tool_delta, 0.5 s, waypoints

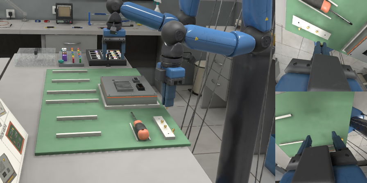R -91 373 1494, 0 100 0, 98 0 21, 71. L 117 399 1027, 0 100 0, -45 0 89, 9. Base. Camera 1342, 2 34 94, 100 -5 0

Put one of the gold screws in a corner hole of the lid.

R500500500 L476601485500500500491 B500500500
